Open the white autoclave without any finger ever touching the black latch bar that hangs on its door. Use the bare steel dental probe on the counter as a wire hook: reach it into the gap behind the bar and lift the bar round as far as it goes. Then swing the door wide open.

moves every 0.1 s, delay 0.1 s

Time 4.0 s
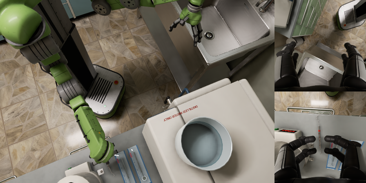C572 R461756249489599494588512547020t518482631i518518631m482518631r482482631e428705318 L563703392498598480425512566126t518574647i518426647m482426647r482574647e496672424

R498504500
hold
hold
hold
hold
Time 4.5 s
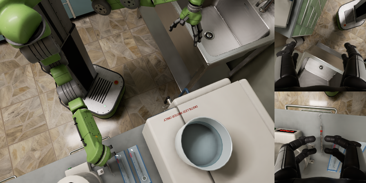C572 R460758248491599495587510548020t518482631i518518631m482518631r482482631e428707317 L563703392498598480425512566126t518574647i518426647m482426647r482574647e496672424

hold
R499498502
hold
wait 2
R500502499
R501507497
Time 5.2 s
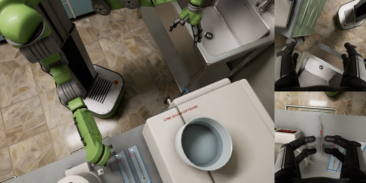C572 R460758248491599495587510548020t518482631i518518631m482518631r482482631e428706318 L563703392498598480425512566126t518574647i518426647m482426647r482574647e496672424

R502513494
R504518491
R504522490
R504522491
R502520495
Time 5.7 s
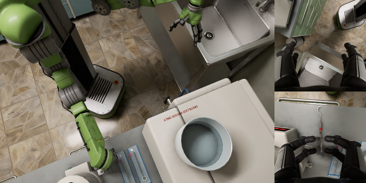C572 R461767243491599496587510548020t518482631i518518631m482518631r482482631e429709314 L563703392498598480425512566126t518574647i518426647m482426647r482574647e496672424

R500517499
R499512501
R499507502
R499504501
R499503501
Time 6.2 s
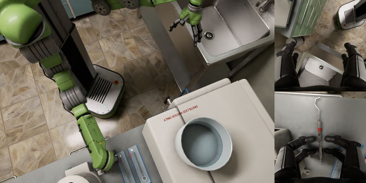C572 R462774242491599495587510548020t518482631i518518631m482518630r482482631e430712313 L563702392498598480425512566126t518574647i518426647m482426647r482574647e496672424

hold
Ri500502501m500502501
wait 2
R499502501t500505500i500496501m500496501r500505500
Ri500496501
Rt500505500i500496501m500496501r500505500
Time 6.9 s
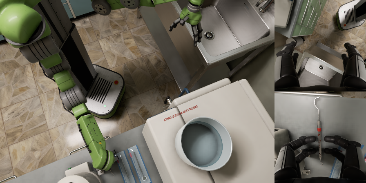C572 R462775242492600495587510548016t518484631i518516630m482516630r482484631e430712313 L563703392498598480425512566126t518574647i518426647m482426647r482574647e496672424

Rt500503500i500496501m500496501r500505500
Rt500503500i500496501m500496501r500505500
Rt500503500i500496501m500496501r500505500
Rt500504500i500496501m500498501r500501500
Rt500502498i500496498m500495498r500506497
Rt500509493i500485490m500485490r500516489
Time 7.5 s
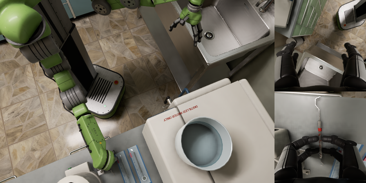C572 R462775242492600495587510548005t518490631i518511631m482511631r482490631e430712313 L563703392498598480425512566126t518574647i518426647m482426647r482574647e496672424

Rt500515487i500476481m500476481r500525480
R498500501t500517487i500474479m500474479r500527478
R498498501t500516488i500474480m500474480
R498494501r500527479
R499489501
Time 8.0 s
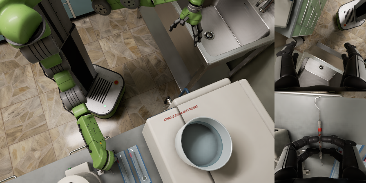C572 R462775242491599495587510548003t518491629i518510629m482510629r482491630e430712313 L563703392498598480425512566126t518574647i518426647m482426647r482574647e496672424

R500486501
R500484501
R499486501
R499491500
R499495500
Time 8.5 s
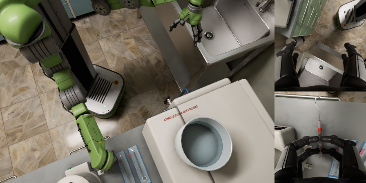C572 R462768242491599495587510548003t518491629i518510630m482510630r482491630e430710313 L563703392498598480425512566126t518574647i518426647m482426647r482574647e496672424

hold
hold
hold
Ri500474479m500507502r500494502
Rm500514507r500486507
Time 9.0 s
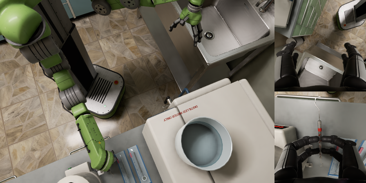C572 R462767242491599495587510548003t518491629i518510630m482510630r482491630e430710313 L563703392498598480425512566126t518574647i518426647m482426647r482574647e496672424

Rm500515506
Rm500516505r500484505
Rm500514504r500485504
Rm500509504r500489504
Rm500505503r500494503
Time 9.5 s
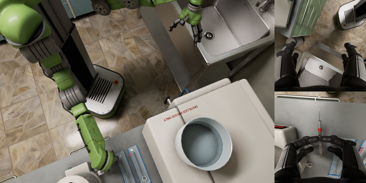C572 R462767242491599495587510548003t518491629i518510630m482531638r482470638e430710313 L563703392498598480425512566126t518574647i518426647m482426647r482574647e496672424

hold
hold
hold
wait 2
Rm500493503r500507503
hold
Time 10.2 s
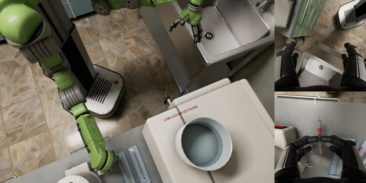C572 R462767242491599495587510548003t518490630i518509629m482534640r482466641e430710313 L563703392498598480425512566126t518574647i518426647m482426647r482574647e496672424

Rm500493503r500507503
Rm500492502r500508502
Rm500492502r500509501
Rm500490501r500511500
Rm500489499r500512499
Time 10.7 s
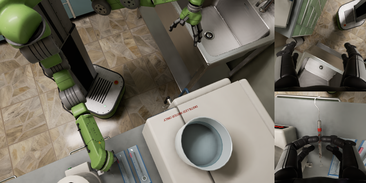C572 R462767242491599495587510548003t518490630i518509629m482523644r482477645e430710313 L563703392498598480425512566126t518574647i518426647m482426647r482574647e496672424

hold
hold
hold
hold
hold
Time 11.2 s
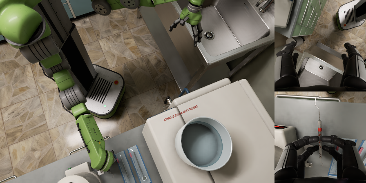C572 R462767242491599495587510548003t518491630i518510630m482513643r482489644e430710313 L563703392498598480425512566126t518574647i518426647m482426647r482574647e496672424

Rm500489499r500512497
Rm500484492r500516492
Rm500484492r500516492
Rm500484491r500516491
Rm500485491r500515491
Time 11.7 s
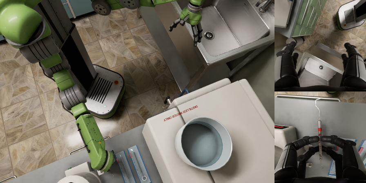C572 R462767242491599495587510548003t518491630i518510630m482505641r482496641e430710313 L563703392498598480425512566126t518574647i518426647m482426647r482574647e496672424

hold
hold
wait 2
R500495502
R502490504499501500500
R509485513498504500500
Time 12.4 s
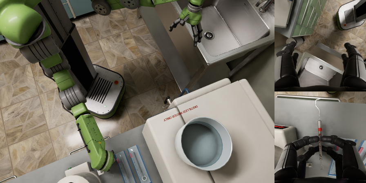C572 R462767242491599495587510548003t518491630i518510630m482506642r482495641e430709313 L563703392498598480425512566126t518574647i518426647m482426647r482574647e496672424

R516482523498507501500
R521484534497510501500
R525489541495512501500
R525493545495511501500e501503525
R524494547495510500500e499502524
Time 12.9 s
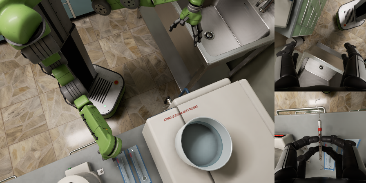C572 R471759255489599491593514534003t518491630i518510630m482506642r482495641e431710321 L563703392498598481425512566126t518574647i518426647m482426647r482574647e496672424

R522496547496509499500e497504523
R521497547496508498500e497505521
R521497547496507497500e496505519
R521497547497506497500e496504517
R521497548497504496500e496504515
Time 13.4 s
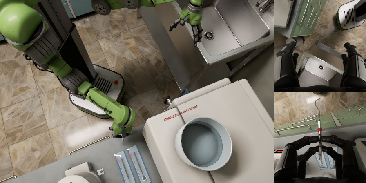C572 R484757280489598483597514517003t518491630i518510630m482506642r482495641e429712334 L563703392498598480425512566126t518574647i518426647m482426647r482574647e496672424

R521497547497502495500
R521497546497501494500
R522497546498500493500
R522498546498499492500
R524498545498498491500
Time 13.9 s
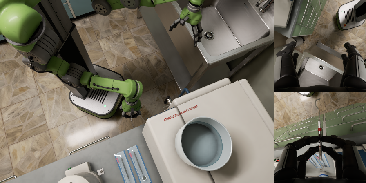C572 R496756305497597477599506512003t518491630i518510630m482506642r482495641e427715342 L563703392498598480425512566126t518574647i518426647m482426647r482574647e496672424

R525498544498496490500
R527498543497495489500
R529497541497494488500
R531498539496492487500e505506508
R533498536496491486500
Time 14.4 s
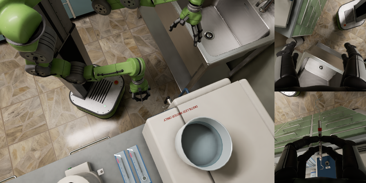C572 R512755328516594471598489519003t518491630i518510630m482506642r482495641e428720347 L563703392498598480425512566126t518574647i518426647m482426647r482574647e496672424

R535498532495491486500
R538498526495492485500
R539499518494492486500
R535499507495493488500
R529499498496495490500
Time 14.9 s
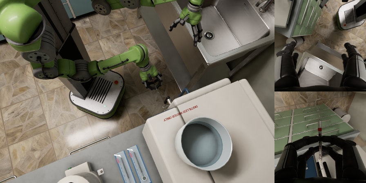C572 R532754344543584466588469535003t518491630i518510630m482506642r482495641e432723351 L563703392498598480425512566126t518574647i518426647m482426647r482574647e496672424

R518499493498497494500
R508498492499498497500
R502499494
hold
hold
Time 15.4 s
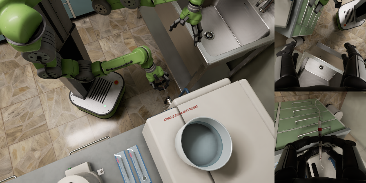C572 R541754342552578466583463541003t518491630i518510630m482506642r482495641e435725351 L563703392498598480425512566126t518574647i518426647m482426647r482574647e496672424

hold
hold
hold
R498499498
hold
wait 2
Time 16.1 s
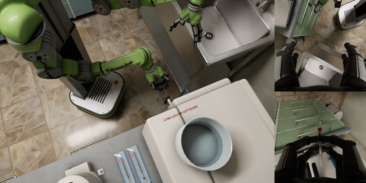C572 R541754341552578466583462541003t518491630i518510630m482506642r482495641e435725351 L563703392498598480425512566126t518574647i518426647m482426647r482574647e496672424

R500500498
R501500494
R503499489
R504498485
R505498482
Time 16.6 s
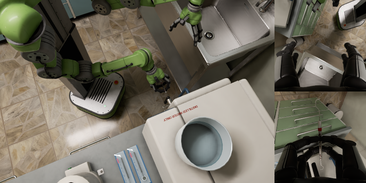C572 R542754338552578466583462541003t518491630i518510630m482506642r482495641e435725350 L563703392498598480425512566126t518574647i518426647m482426647r482574647e496672424

R505499482
R501500484
R496500487
R491499491
R487500494
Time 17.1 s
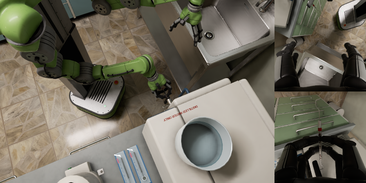C572 R543754330552578466583462541003t518491630i518510630m482506642r482495641e436725348 L563703392498598480425512566126t518574647i518426647m482426647r482574647e496672424

R486501495
R485501494 L498499500
R485500494m500484491
R486501494
R489500496m500482490r500512492
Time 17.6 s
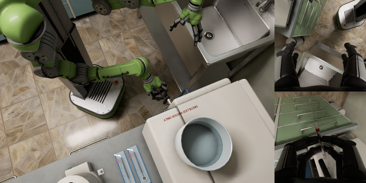C572 R537755328552578466583463542002t518491629i518509630m482509643r482499640e430726347 L563703392498598480425512566126t518574647i518426647m482426647r482574647e496672424

R493500497r500512491
R495500498
hold
hold
hold
R495499499500502500500
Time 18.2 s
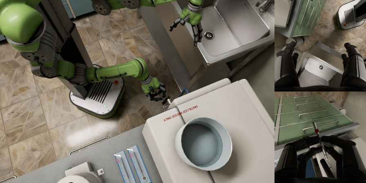C572 R535755327552578466583463542003t518491629i518509629m482510643r482500638e428726347 L563703392498598480425512566126t518574647i518426647m482426647r482574647e496672424

R493498498499502501500
R490497497499503502500
R488496496498504504500
R486494495498505505500
R485493494497505505500
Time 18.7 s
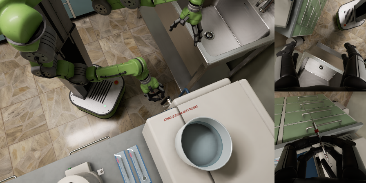C572 R532754326547580463586468540003t518491629i518509629m482511643r482501638e428726347 L563703392498598480425512566126t518574647i518426647m482426647r482574647e496672424

R485491493497505505500
R485489493497505505500
R486488494497506505500
R487489495497506505500
R489488495497505504500
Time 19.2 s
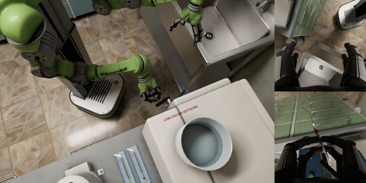C572 R526751323534583456591481536002t518491628i518509629m482512644r482501637e430723347 L563703392498598480425512566126t518574647i518426647m482426647r482574647e496672424

R490488495497505504500
R491487496497504503500
R492486497497504502500r500511491
R492486497497504502500r500514489
R492486497497504502500
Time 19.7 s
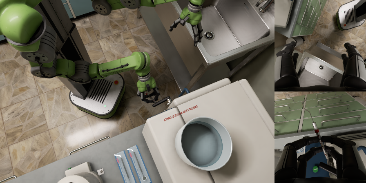C572 R521746320523584451595492531002t518492627i518509629m482512644r482501637e433719348 L563703392498598480425512566126t518574647i518426647m482426647r482574647e496672424

R494486498497504502500r500514490
R495487498497503502500t500515491
R496488499497502501500
R496489499498502501500
R497491500498502501500
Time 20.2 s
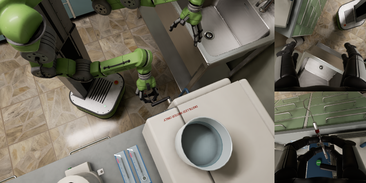C572 R519741319516583447596499527002t518492627i518509629m482512644r482501637e436716348 L563703392498598480425512566126t518574647i518426647m482426647r482574647e496672424

R498492500
hold
hold
hold
R498497503 L497499499500502499500t500494500i500506500m500506500r500494500
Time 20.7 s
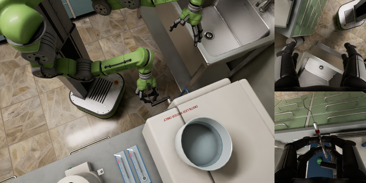C572 R518740318513584447597501525001t518492626i518509629m482512644r482501638e437714348 L563703392498598480425512566126t518574647i518426647m482426647r482574647e496672424

R498500504 L497499496499504498500t500489500i500511500m500511500r500489500
R498505507 L496500490498508495500t500489500i500512500m500512500r500488500
R497510511 L494501485498511492500t500491500i500511500m500511500r500489500
R493511518e492502504 L492502482498511489500t500494500i500511500m500511500r500489500
R489511523 L491502479498511487500t500495500i500511500m500511500r500489500
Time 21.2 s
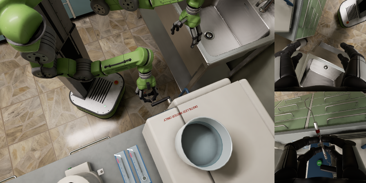C572 R518743320513583446597500525001t518492627i518509629m482511644r482501638e436716349 L562703388503598479434518573106t518561647i518439647m482439647r482561647e494676423

R483511522500501498500 L490502478498511486500t500495500i500511500m500511500r500489500
R478513515502502498500 L490502478498510485500t500493500i500511500m500511500r500489500
R471519500506504498500 L490503478499510485500t500492500i500511500m500511500r500489500
R467524485508506497500 L490503478499510485500t500491500i500512500m500512500r500488500
R466525471509507498500t500515490 L490503478500510486500t500491500i500512500m500512500r500488500
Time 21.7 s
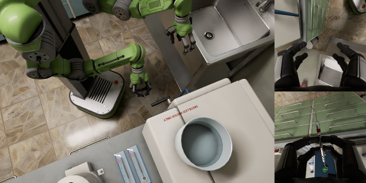C572 R509750329514585449597497522001t518492628i518509629m482510643r482501637e426719349 L558705376523593473456535583079t518551647i518456647m482456647r482544647e487690420

R469521463509508500500 L490502479500510486500t500491500i500512500m500512500r500488500
R474515457508508501500 L490501479501511486500t500492500i500510500m500510500r500490500
R479509453507507503500 L491501481502512486500t500490500i500506500m500506500r500494500
R484504451506506504500 L492501481502512487500t500488500i500504500m500504500r500496500e487510499
R488499449506504505500 L493500482503512488500t500497499i500506499m500506499r500494499
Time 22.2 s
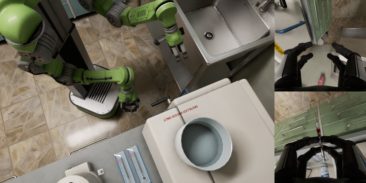C572 R494761311510591460599494509001t518492627i518509629m482510643r482501637e415723346 L554706366539586468481541589052t518539647i518471647m482471647r482529647e478700418

R489496448505502506500 L493500482504513489500t500487496i500521493m500521493r500479493
R488494448505501506500 L493500483505514490500t500496500i500499500m500499500r500501500
R487492448506499506500 L494498483505514490500t500491499i500508498m500508498r500492498
R485492449506497506500 L495497484505514491500t500502502i500489503m500489503r500511503
R482492451507495505500 L496497485505515492500t500502501
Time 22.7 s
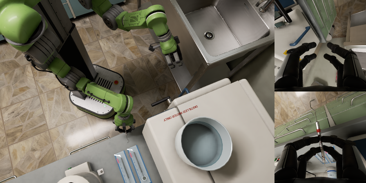C572 R486760281498596472600504504001t518492627i518509629m482510643r482501637e425720338 L551706355549579463515534593028t518525646i518481645m482481645r482519645e474703417

R477494453508493504500 L497497487506515492500
R471497456509491503500 L498497488506515493500
R466500460509489502500 L499496488506516494500
R463506467509488501500 L500495489507516495500
R463511473509489501500 L500495490507516496500
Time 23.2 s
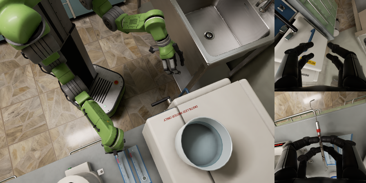C572 R473758256494599488598508520001t518492627i518509629m482510643r482501637e430713323 L550704346548577457545520587037t518526647i518474647m482474647r482526647e474703415

R470517482506492500500e494495486 L501494491506516496500e505496496
R479519490504495499500 L503495492506516497500
R489517497501497500500 L504495493506516498500
R497513501 L504495493505516498500
R500507502 L505495493505517498500
